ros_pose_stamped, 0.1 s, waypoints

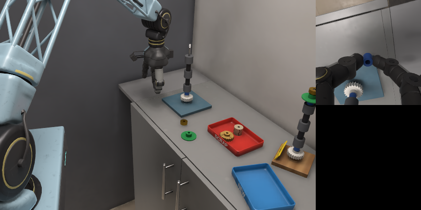R 501 634 885, 1 1 -100, -2 100 1, 12, tips 0 -20 175, 30 105 172, 0 15 178, -30 106 171. Camera 276 -498 1514, 17 83 -53, 98 -20 1
pose: {position: {x: 0.5006, y: 0.6336, z: 0.8845}, orientation: {x: -0.012, y: 1.000, z: 0.005, w: 0.005}}
gripper: {position: 0.0119}
thumb: {thumb_x: 0.0000, thumb_y: -0.0197, thumb_z: 0.1754}
index: {index_x: 0.0303, index_y: 0.1053, index_z: 0.1717}
middle: {middle_x: 0.0000, middle_y: 0.0155, middle_z: 0.1777}
ring: {ring_x: -0.0303, ring_y: 0.1064, ring_z: 0.1705}

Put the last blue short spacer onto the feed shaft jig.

pose: {position: {x: 0.5424, y: 0.6220, z: 0.9854}, orientation: {x: -0.003, y: 1.000, z: 0.002, w: 0.003}}
gripper: {position: 0.0000}
thumb: {thumb_x: 0.0000, thumb_y: -0.0143, thumb_z: 0.1731}
index: {index_x: 0.0303, index_y: 0.1009, index_z: 0.1740}
middle: {middle_x: 0.0000, middle_y: 0.0058, middle_z: 0.1738}
ring: {ring_x: -0.0303, ring_y: 0.0969, ring_z: 0.1751}
